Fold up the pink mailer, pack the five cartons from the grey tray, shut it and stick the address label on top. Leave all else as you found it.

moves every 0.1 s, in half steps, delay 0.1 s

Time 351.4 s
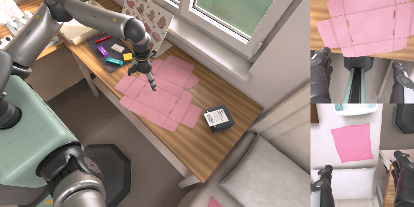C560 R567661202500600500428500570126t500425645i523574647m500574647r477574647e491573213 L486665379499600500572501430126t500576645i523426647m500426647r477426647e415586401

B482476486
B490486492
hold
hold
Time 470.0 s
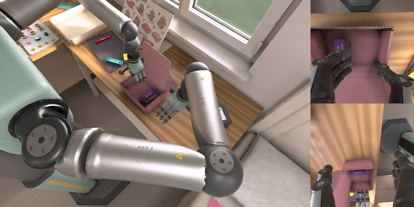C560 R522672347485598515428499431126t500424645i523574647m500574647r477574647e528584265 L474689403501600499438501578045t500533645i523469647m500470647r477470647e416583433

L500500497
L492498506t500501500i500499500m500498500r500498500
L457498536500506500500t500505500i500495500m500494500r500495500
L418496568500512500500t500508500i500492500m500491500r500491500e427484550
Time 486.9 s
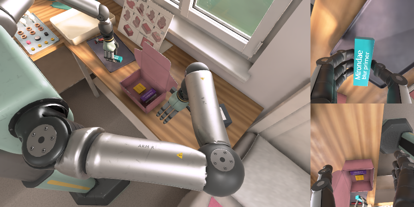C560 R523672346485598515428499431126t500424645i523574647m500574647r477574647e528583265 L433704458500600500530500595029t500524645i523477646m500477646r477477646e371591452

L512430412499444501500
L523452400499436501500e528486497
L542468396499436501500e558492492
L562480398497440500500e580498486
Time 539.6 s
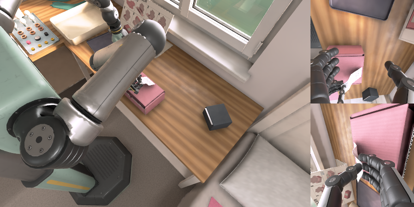C560 R479686393547576545445565447000t500491644i523501645m500505647r477503645e493577350 L464675435521598497572486568100t500559645i523443646m500442646r477442646e382573448

R481528485503500497500 L590522461516496512500e633510436
R487520488503500497500 L583524454513498510500e622522431
R490512490 L578528445509498505500e605530431
R496506493 L569532436506498503500
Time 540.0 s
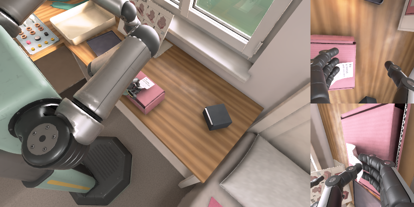C560 R477693390549574546447567448000t500491644i523501645m500505647r477503645e488584354 L484681428511599507572487568100t500559645i523443646m500442646r477442646e411575435

L558532434
L543532444
Ri500499500m500490496r500499500 L527536457
L511536474
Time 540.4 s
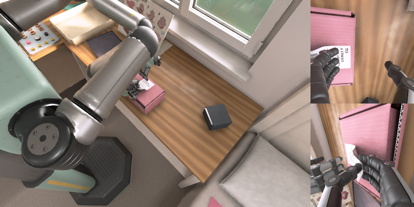C560 R476694389549574546447567449000t500491644i523501645m500505647r477503645e488585354 L497688415510599510571486569100t500559645i523443646m500442646r477442646e426582423

L498534487
L494530494
L496522499
L497512497
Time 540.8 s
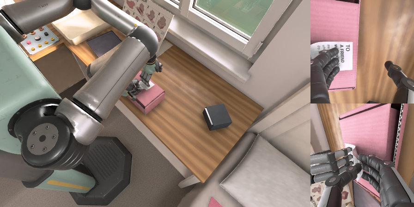C560 R476694389549574546447567449000t500491644i523501645m500504647r477502645e488585354 L498695411510599510571486569100t500559645i523443646m500442646r477442646e429588420

hold
hold
L499506499
hold
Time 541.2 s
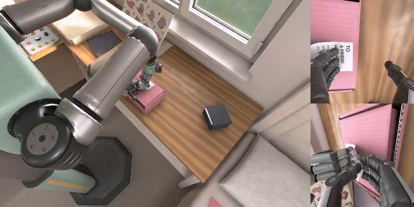C560 R476694390549574546447567449000t500491644i523501645m500504647r477502645e488585354 L498697411509599509571487569099t500559645i523443646m500442646r477442646e429588420

Ri500499500m500490495r500499500
Li500499501m500500501
R496498499
Lr500500501
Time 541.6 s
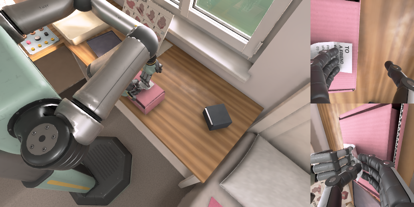C560 R476694389549574546447567449000t500491644i523500645m500504647r477502645e488585354 L498697411509599509571487569100t500559645i523442646m500442646r477442646e429589420

hold
R499498499
hold
Lr500501500
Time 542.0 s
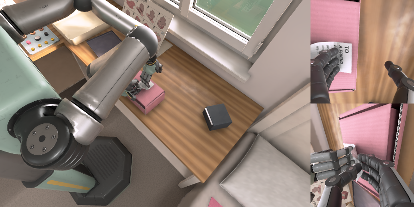C560 R476694389549574546447567449000t500491644i523500645m500504647r477501645e488585354 L498697411509599509572487569100t500559645i523442647m500442647r477442647e429589420

L496504499
hold
hold
L499504499i500499499r500500499
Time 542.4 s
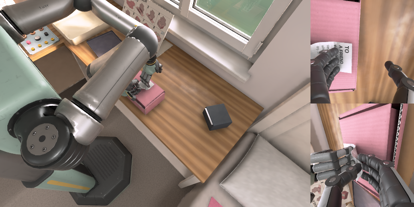C560 R476694389549574546447567449000t500491644i523500645m500504647r477501645e488585354 L498697411509599509572487569100t500559645i523442647m500442647r477442647e429588420

hold
hold
hold
Rt500504499m500492496
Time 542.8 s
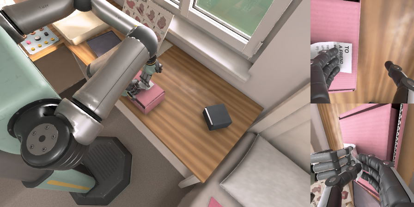C560 R476693389549574546447567449000t500491644i523500645m500504647r477501645e488585354 L498697411509599509572487569100t500559645i523442646m500442647r477442646e429588420

Rt500501500m500497499 Lm500500499
Rt500499500m500501500 Li500501500
Ri500501500r500501500 Lr500500501
Rt500499500i500502500m500501500r500502500 Li500501501
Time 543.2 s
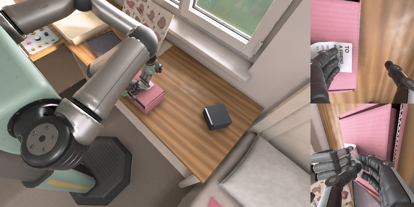C560 R476694390549574546447567449000t500490645i523500645m500505648r477501645e488585354 L498697411509599509572487569100t500559645i523442646m500442646r477442646e429589420

Rt500498500m500501500 Lm500500501
Rt500497500i500504500m500503500r500504500
Rt500493500i500510501m500509499r500509501
Rt500493500i500512501m500512499r500510501
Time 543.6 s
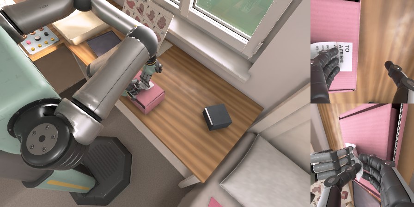C560 R476693390549574546447567449002t500488645i523503645m500507647r477504645e488585354 L498697411509599509572487569100t500559645i523442647m500442646r477442647e429588420

Rt500495500i500510501m500511498r500509501
Rt500499500m500508498r500505501
Lm500501500
Lm500502500
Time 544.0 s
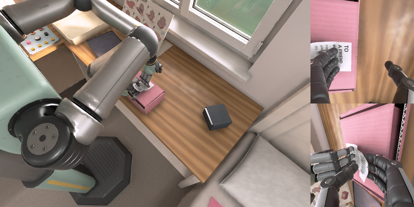C560 R476694390549574547447567449017t500483645i523514646m500518646r477514646e488585354 L498697411509599509572487569101t500559645i523441646m500441647r477441647e429588420

Ri500501500m500502500r500501500 Li500502501
Rm500500501
Rm500499501
Rm500498500 Li500503501
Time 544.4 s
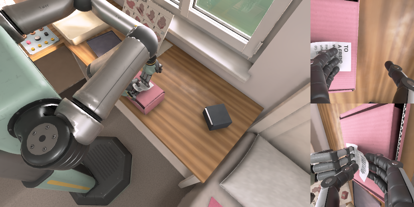C560 R476694390549574546447567449018t500483645i523515646m500519646r477515646e488585354 L498697411509599509572487569100t500559645i523441647m500442646r477441647e429588420

R497498497m500498500 Lr500502500
R491498492m500498500
R484500485m500498500
R475502476m500498500
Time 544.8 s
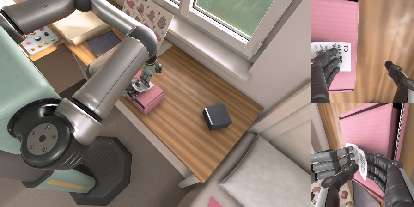C560 R476693389549574547447567449016t500483645i523515646m500517647r477515646e487585355 L498697411509599509572487569100t500559645i523441647m500442646r477442647e429588420

R470500471 Li500505501m500499500
R467496468e465506519
R471494464499500501500e464492518 Li500506500
R505486452492500509500e525460483
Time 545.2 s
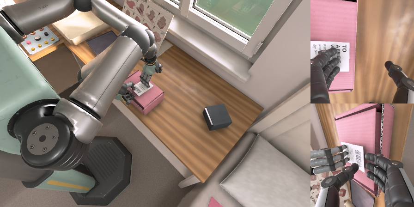C560 R469694383548574547447567448014t500483645i523515646m500515647r477515646e481587358 L498697411509599509571487569100t500559645i523440646m500442646r477442646e429589420

R538480443485500519500e605438431 Li500506500
R549484455488496527500e646442388 Li500504501
R548488476495492531500e657462354
R542492491501488531500e644482333 Li500502501m500500501
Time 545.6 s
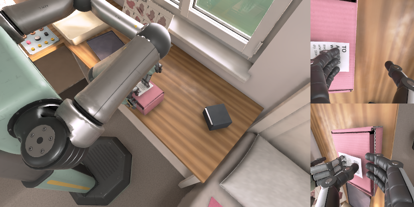C560 R475691373535584541439554442014t500483645i523515646m500515647r477515646e496577347 L498697411509599509571487569101t500559645i523444646m500441646r477442646e429589420

R541492498504488534500 Li500501501m500501501
R541492501504488534500e598514314
R542492502505488532500e573532323 Li500501501
R541496501505488532500e549546342 Lr500499500
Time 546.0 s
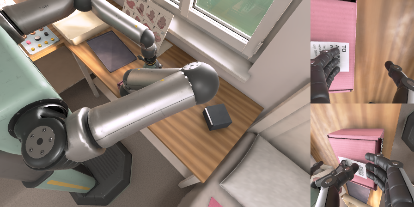C560 R483690373515589544433541438014t500483645i523515646m500515647r477515646e522576312 L498697411509599509572487569101t500559645i523444647m500441647r477442647e429588420

R542500502505488532500e528548372 Li500500501
R534512502505490524500e515550409
R520528502503494517500e507554446 Li500499500m500502500
R506532500e504548479 L497504500
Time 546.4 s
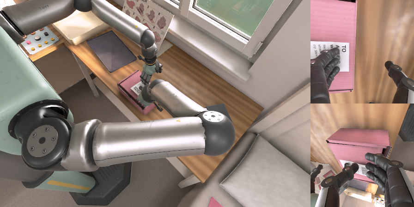C560 R492691373490588547431528434014t500483645i523515646m500515647r477515646e529585285 L498697411509599510572487568101t500559645i523444647m500441647r477442647e429589420

R500530500e501538493 Li500498500
R497518500e500522500 Li500498500
Re500506503
R501504499i500502502 Li500497500
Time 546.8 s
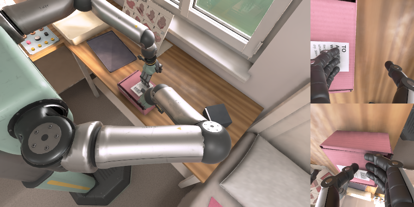C560 R492696373488587547430526433014t500483645i523513645m500515647r477515646e530593282 L498697411509599510572487569100t500559645i523444647m500442647r477442647e429588420

Ri500503502 Lm500500499
L500504500m500499500
Ri500504502 L507504507i500496499m500499500
L512504514r500501500
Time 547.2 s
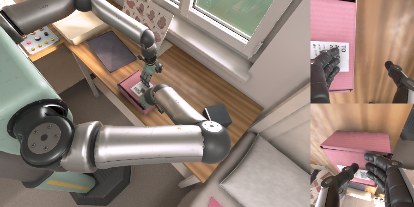C560 R492696373488587547430526433014t500483645i523513646m500515647r477515646e530593282 L498697411509599510572487569099t500559645i523443647m500443646r477441647e429588420

Ri500505502 L514504517
L510504513
Ri500505503 L496504499i500502501m500503501r500503501
Ri500505503 L478504482m500504501r500504501
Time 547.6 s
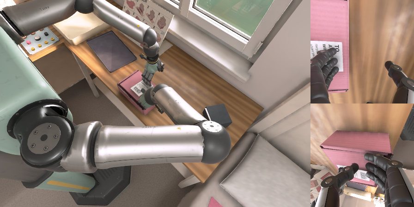C560 R492696373488587547430526433014t500483645i523513646m500515647r477515646e530593282 L501697413509599509572487569103t500559645i523439646m500439646r477440646e430589419

Ri500506503 L467506471i500502501m500503501
L463506467
L463506467
L460506467m500498500r500499500
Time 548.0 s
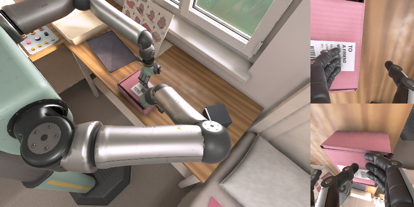C560 R492696373488587547430526433014t500483645i523514646m500515647r477515646e530593282 L495697408510599510571486569097t500560645i523445647m500445647r477444647e428588421

Ri500507502 L460508467i500496500m500497500
L463506467i500495499m500496499r500498499
L464504468m500495499
Ri500507503 L467504471i500494499r500499500
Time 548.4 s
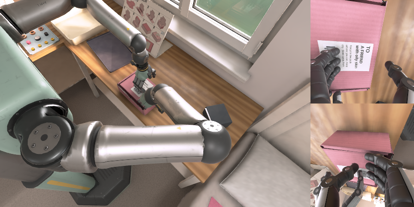C560 R492696373488587547430526433014t500483645i523514646m500515647r477515646e530593282 L488697401510599510572486568098t500559645i523444647m500444647r477443647e426588424

L473504477
L478504482m500498500
L486504489m500498500
hold
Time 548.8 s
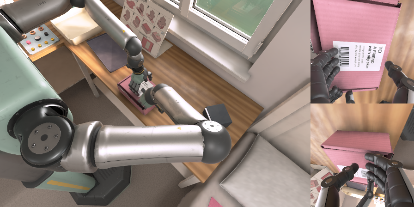C560 R492695373488587547430526433014t500483645i523514647m500515647r477515646e530593282 L483697396510599510572486568100t500559645i523441646m500441646r477443647e425588425

Ri500507503 Li500501500m500501500
Ri500508503 Li500502500r500497500
R500502497 L496498499r500496499
R501466496 L494466500i500502500
R503426491i500507502 L493426504r500496499
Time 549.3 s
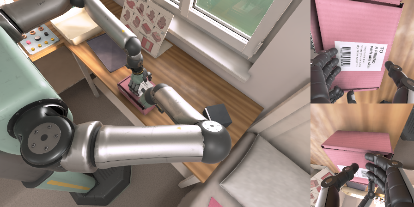C560 R492695373488588547430526433014t500483645i523514647m500515647r477515646e530593282 L483697396510599509571486569101t500559645i523441646m500441646r477445647e424588425

R514408471i500500499 L475414520r500499500
R527420446i500495498 L450428538r500501500
R539438427i500494498e482472397 L435450554
R545454421 L429466562e426470548
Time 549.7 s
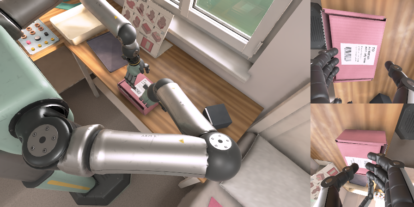C560 R496679367489587547430527434014t500483645i523519648m500515647r477515646e529584269 L478682401510599510571485568100t500559645i523442646m500441646r477441646e417578431

R548460421e468512386 L425474567e419474547
R546462423 L426474565e413476544
R541468431 L425474564
R530472448 L425472564
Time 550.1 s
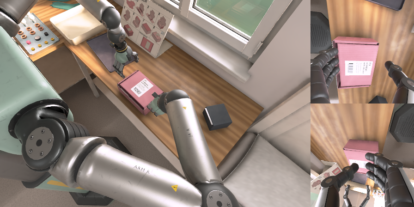C560 R507670350488587547430527434014t500483645i523515647m500515647r477515646e522585245 L462676414511599510571485568100t500559645i523442646m500441646r477442646e399572441

R516484469 L425474564
R504494490 L432476559
L443480551
L454484539
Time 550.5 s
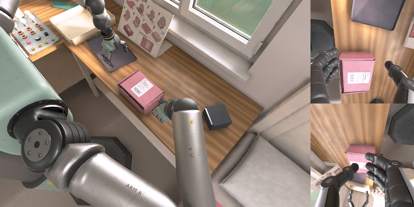C560 R511666342488587547430527433014t500483645i523515647m500515647r477515646e517587236 L449671425511599510571485568100t500559645i523442646m500441646r477442646e378569448

L472490520
hold
hold
L500500500
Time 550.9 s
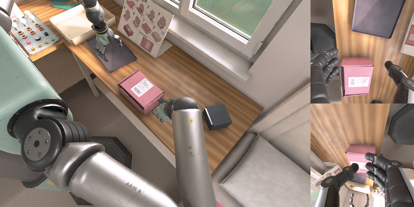C560 R511666342488588547430527433014t500483645i523515647m500515647r477515646e517587236 L441668433511599510571486568100t500559645i523442646m500441646r477442646e370569449

hold
hold
L496498499
R496498502 L494498500
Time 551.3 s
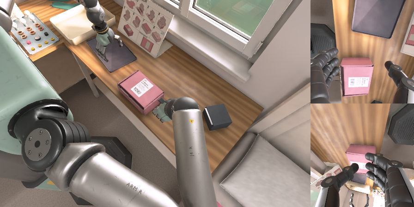C560 R511667342488587547430527433014t500483645i523515647m500515647r477515646e517587236 L441668433510599510571486568100t500559645i523442646m500441646r477442646e370569449

hold
hold
hold
hold
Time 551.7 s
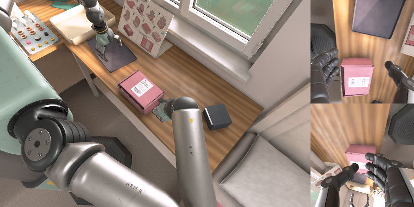C560 R511666343488587547430527433014t500483645i523515647m500515647r477515646e518587236 L441668433510599510571486569100t500559645i523442646m500441646r477442646e370569449

hold
hold
hold
hold
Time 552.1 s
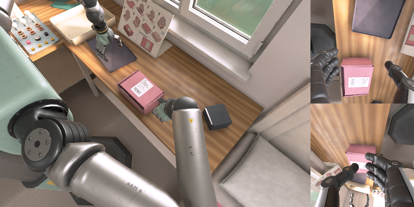C560 R511666343488587547430527433014t500483645i523515647m500515647r477515646e518587236 L441668433510599510571486569100t500559645i523442646m500441646r477442646e370569449

hold
hold
hold
hold
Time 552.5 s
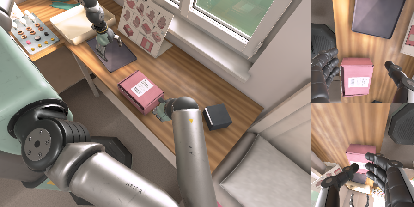C560 R511666343488587547430527433014t500483645i523515647m500515647r477515646e518587236 L441668433510599510571486569100t500559645i523442646m500441646r477442646e370569449

done
